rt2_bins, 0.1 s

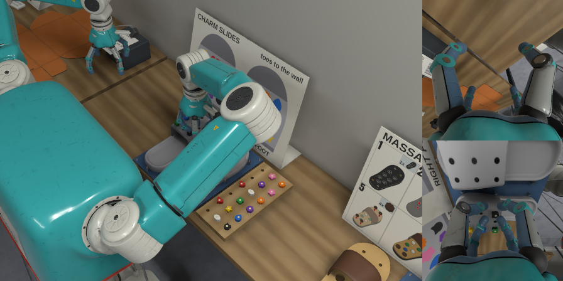R 404 0 114, 0 0 -100, -75 66 0, 26, tips 0 -20 123, 20 0 123, 0 19 123, -20 0 123. L 346 350 157, -1 0 -100, 6 -100 0, 109, tips 0 61 123, 61 0 123, 0 -61 123, -61 0 123. Base. Camera -151 -773 1075, 42 54 -73, 78 -62 -1

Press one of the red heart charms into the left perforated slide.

0 130 110 128 128 128 128 203 128 128 128 128 128 128 128 128 128 128 128 128 128 128 128 128 128 128 36 128 128 128 128 128 128 128 128 128 128 128 128 128 128 128
